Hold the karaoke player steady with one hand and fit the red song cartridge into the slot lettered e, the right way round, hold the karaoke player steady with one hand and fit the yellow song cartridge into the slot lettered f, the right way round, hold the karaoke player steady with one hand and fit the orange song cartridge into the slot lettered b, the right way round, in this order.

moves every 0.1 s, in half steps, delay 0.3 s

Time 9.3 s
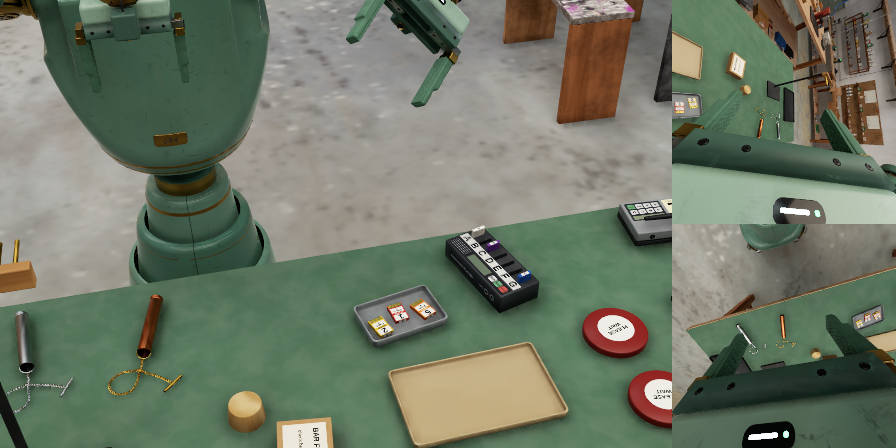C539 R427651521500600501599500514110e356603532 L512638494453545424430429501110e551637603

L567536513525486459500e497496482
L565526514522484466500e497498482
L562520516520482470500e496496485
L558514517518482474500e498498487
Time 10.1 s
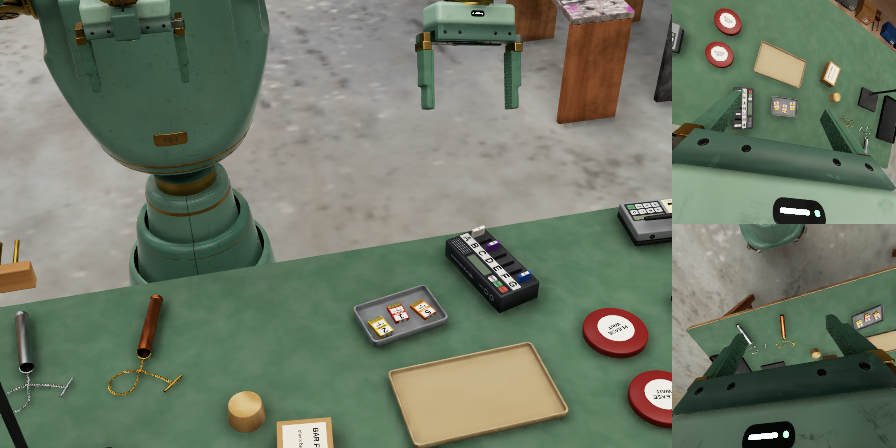C539 R427651521500600501599500514110e356603532 L538653499500582442406479471110e550636597

L524500512507488490500e498500491
L519500509507490492500
L514500509505494494500
L509498506504496495500
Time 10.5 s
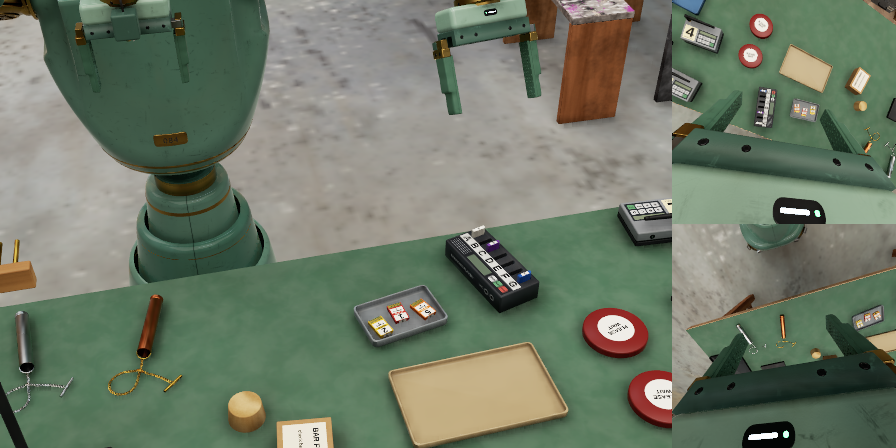C539 R427651521500600501599500514110e356603532 L548654503517586452409495459110e550636595

L505498504
L501498502
hold
hold
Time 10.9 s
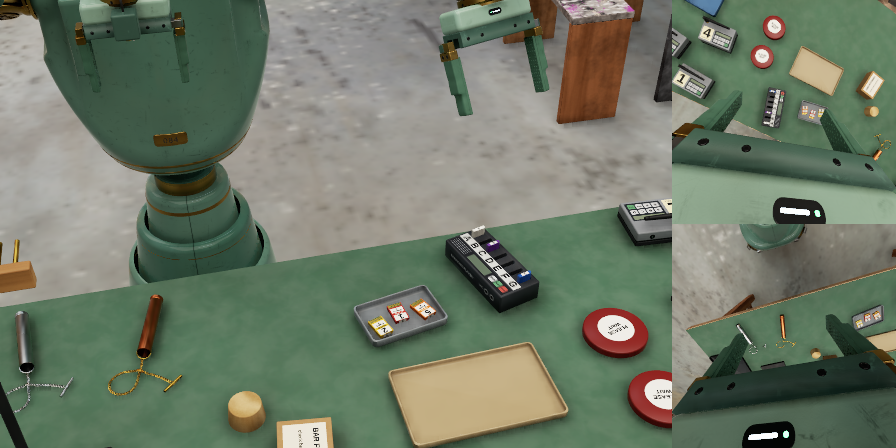C539 R427651521500600501599500514110e356603532 L550654504523587455411500455110e549635594

hold
hold
L498498501
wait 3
R500504500 L498504501e502510496
R500514500e500512497 L500514500e501522494
R500524500e501522494 L500526500e502532493
R500534500e498532491 L502534499e502540493
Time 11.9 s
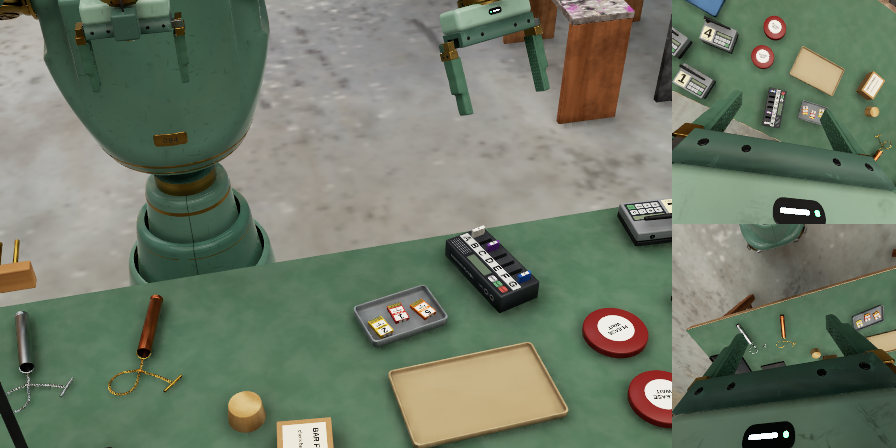C539 R427651521500600501599500514110e356603532 L550654504523587456411500455110e549635594

R500542500e499540488 L500542500501500502500e504550492
R500550500e498546484 L500550500e505556494
R500552500502500499500e497548482 L499554498e505554496
R500550500e498546484 L499550498e505550496
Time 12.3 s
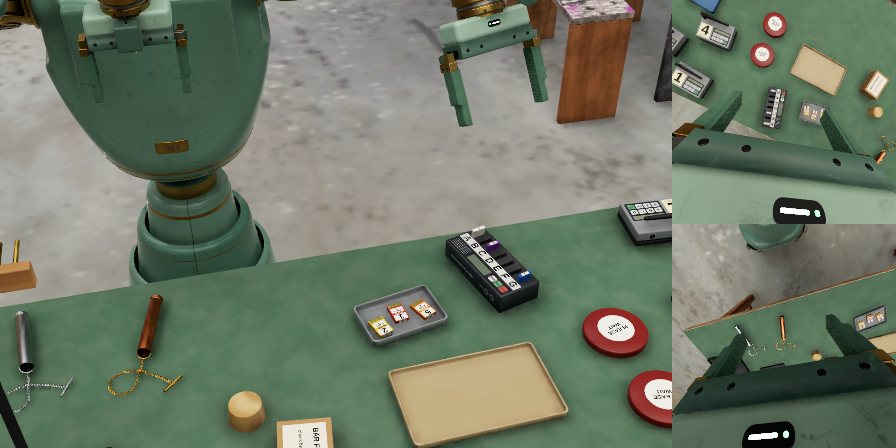C539 R427656520500600501599500514110e356607530 L551659504523587456411500455110e550642593

R498546501e501546484 L498544501e505550494
R500544500e500546483 L500544500e505552494
R500540500e501542484 L500542500e505548494
R498540501e501542484 L501542502e504546495
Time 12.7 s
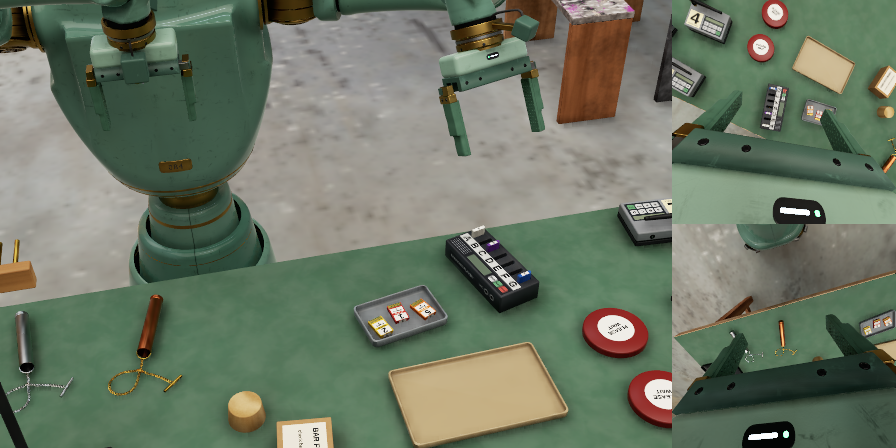C539 R427668520500600501599500514110e356618527 L550671504522587456411500455110e551653592

R498540501501500502500e501540484 L500538503e504544495
R500534500e502536486 L498534501e504540495
R500532503e500536487 L498534501e502538493
R498538501e499540486 L500538500e505544494
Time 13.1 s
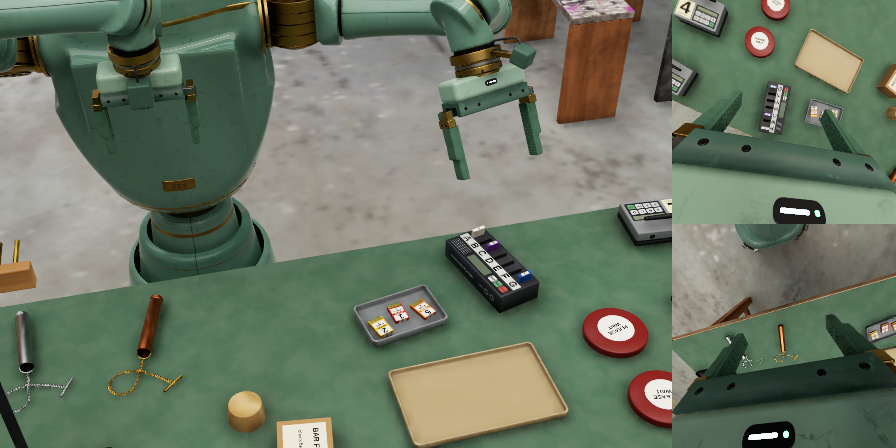C539 R427676520500600501599500514110e355627523 L551679503522587456411500454110e552664591

R500544500e500544483 L500542500e505550494
R500546500e500546480 L500546500e505550494
R500540503e500542483 L500542503e504544495
R500540503e499544481 L500540503e504546495
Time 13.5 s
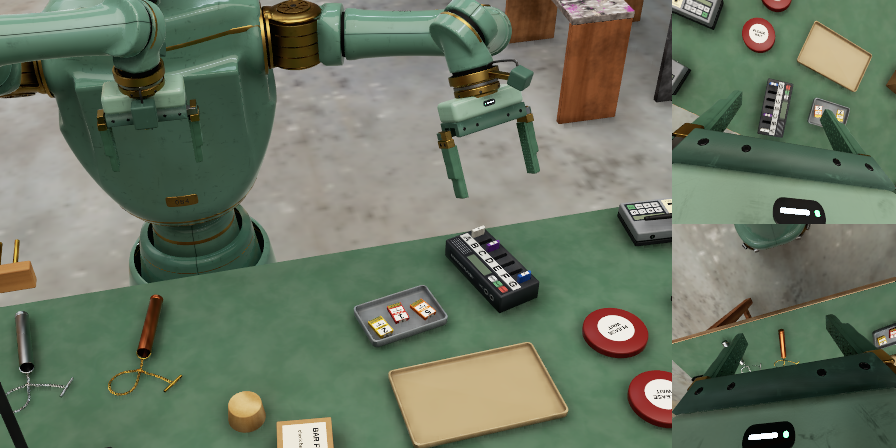C539 R427685520499600502599500514110e355636520 L551689504522587456411500454110e553673590

R498538501e500542483 L498538501e505544494
R498540501e501544482 L500540500e505546494
R500542503e502546479 L500542503e504550495
R500538503e501540482 L500538503e505544496
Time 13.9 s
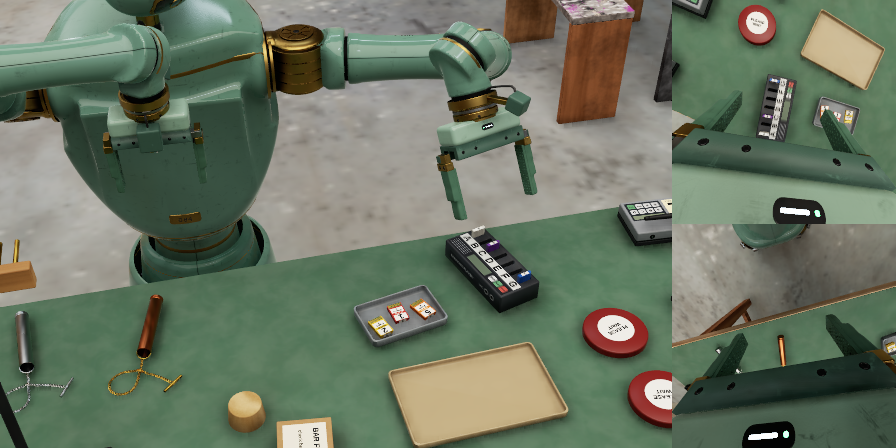C539 R427695520499600502599500514110e356645516 L551698504522587456411500454110e554684589

R500534503e501536484 L500534503e505540496
R500530503e501538484 L500528503e504542495
R500524503499500498500e502534486 L500524503e503542490
R500514503e501522492 L500514503e501530494
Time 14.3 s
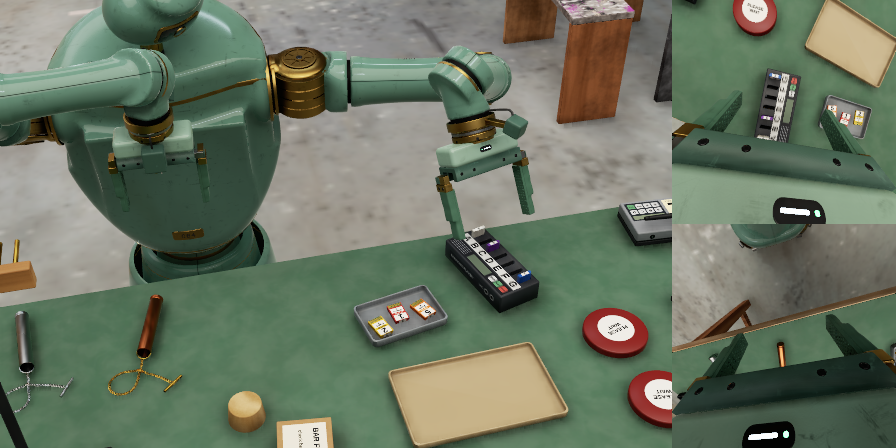C539 R427704520499600502599500514110e356654512 L550707504522587456411500455110e555694589

R499504506 L499504506499500498500e500512500
R499500506
hold
hold
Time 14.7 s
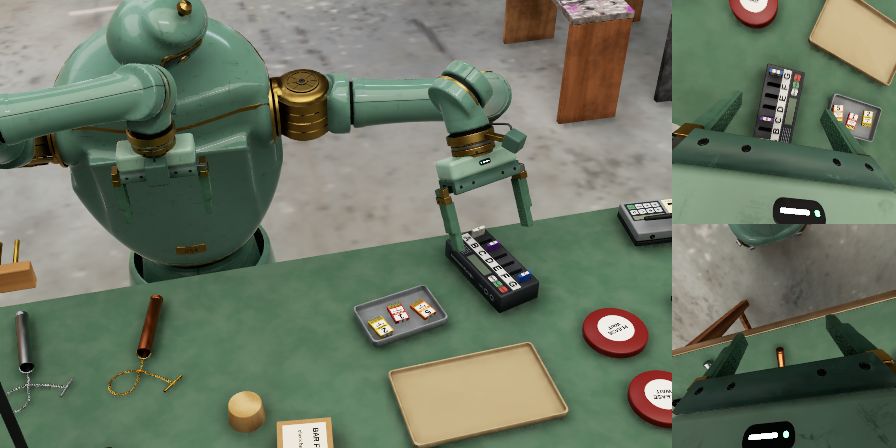C539 R427709520500600501599500514110e356661509 L550712504522587456411500455110e556702587

hold
L500514500500500500478
L500528500
L503544500501498502500
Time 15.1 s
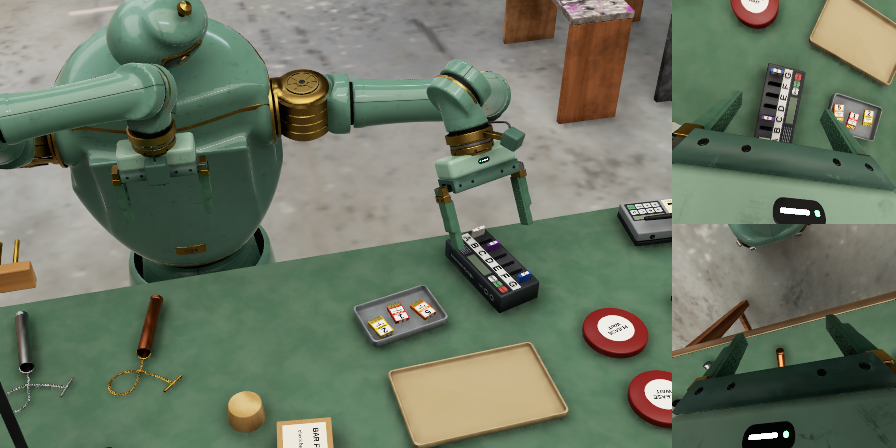C539 R427709521500600501599500514110e356661509 L550712504523586455411500455110e556702588

L503552500
L501552502
L498546501
L500538500
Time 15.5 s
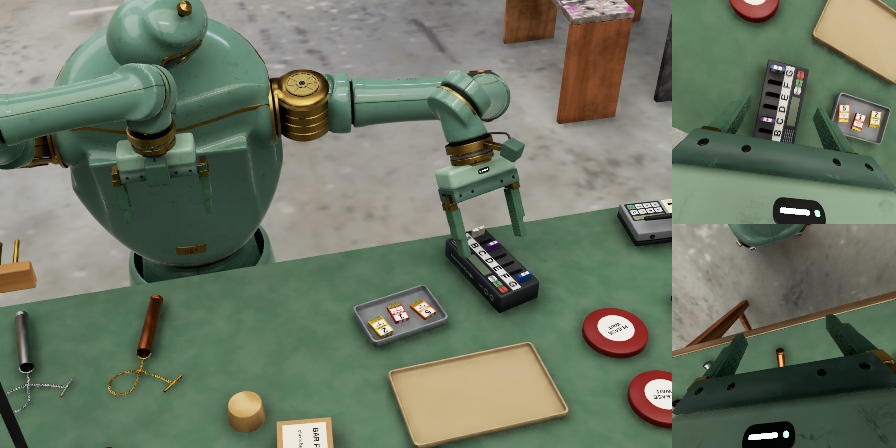C539 R427709521500600501599500514110e356661509 L551718504523587456411500454088e556703590

L500528500
L501514502
hold
L498500501
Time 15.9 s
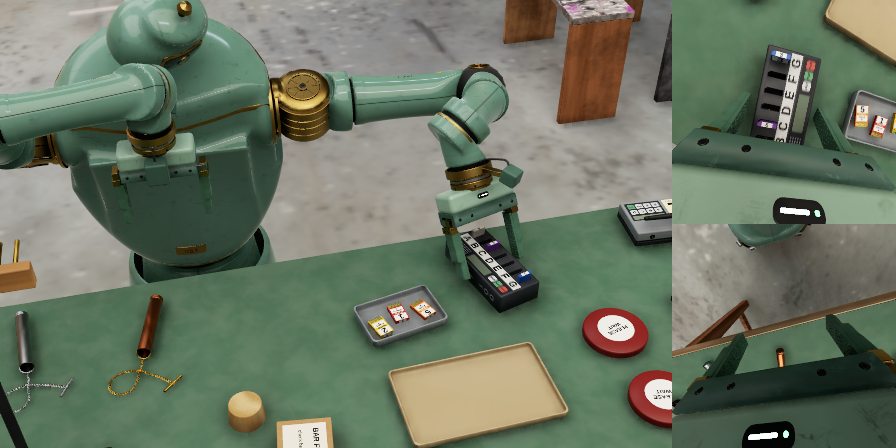C539 R427709521500600501599500514110e356661509 L551728504523587456411500454088e556703595

L498500501500500500460
L498500501500500500460
L500500500500500500460
L500500500500500500490
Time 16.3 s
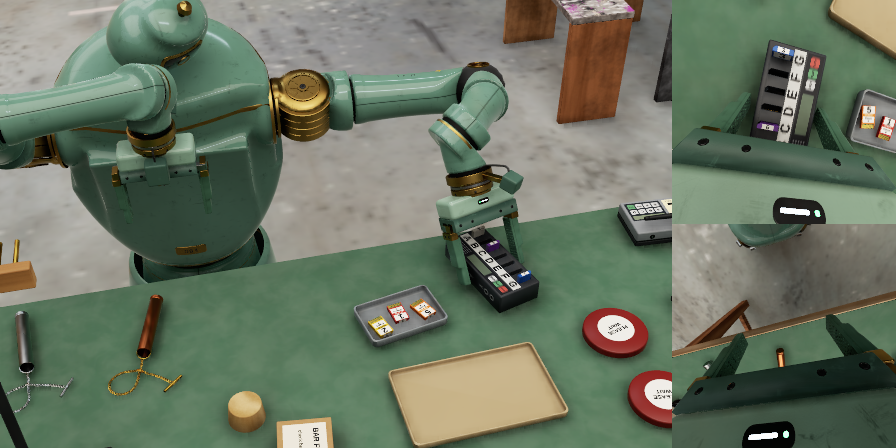C539 R427709521500600501599500514110e356661509 L551730504523587456411500454088e556702596

L500500500500500500490
L500500500500500500490
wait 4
L498496501500504500500
L500492503500510500500
L499488506497526500500
L499488508497544500500
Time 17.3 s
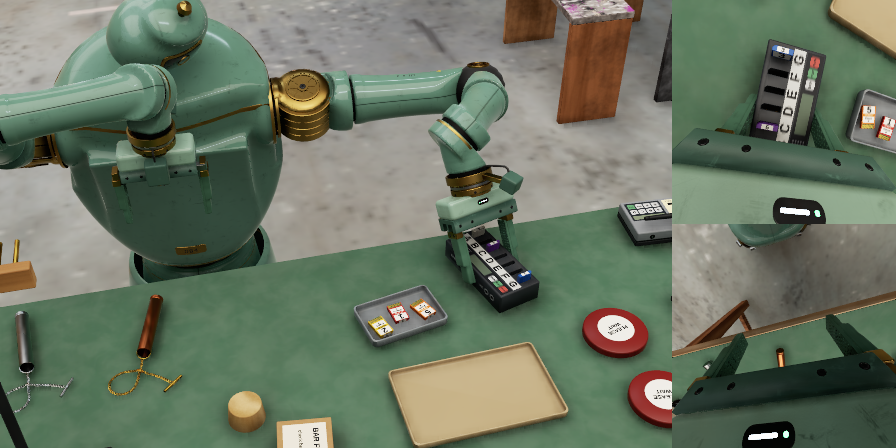C539 R427709521500600501599500514110e356661509 L551730504523587456411500454070e556702595

R501498502500502500500 L500490513499558498500
R506500498502506499478 L498494514499568498500
R516500495506514495500 L498494517497572500500
R530500490514524492500 L497496520497574500500
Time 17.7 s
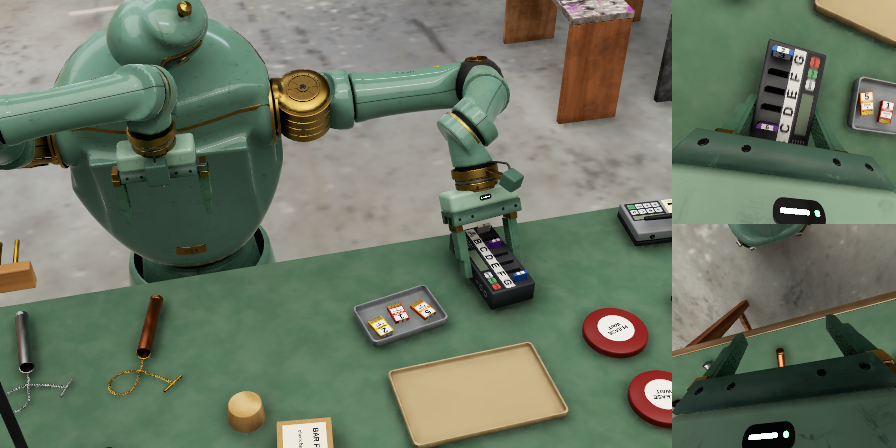C539 R427709521500600501599500514110e356661509 L551729505514587452404500472070e555701600

R544500485519534489500 L494496519499572498500
R553500481522542483500 L491498519500572500500
R557500480524548482500 L485498521500574500500
R559500479525548484500 L481498521499574498500
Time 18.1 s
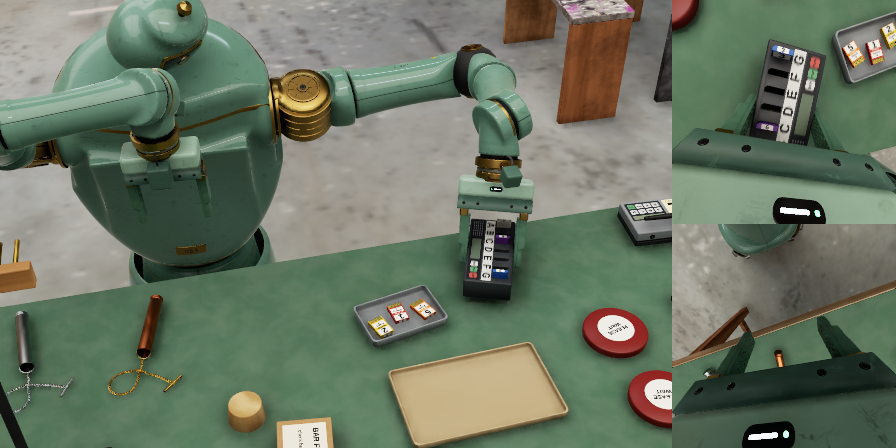C539 R431709519503600507600496503088e358663508 L550729508487587452403500525070e554699605

R561500478525546484500 L477498522499572498500
R561500478524546482500 L471498521500566500500
R561500478524548482500 L452498516500554500500
R559498476524548482500 L429498508499540498500
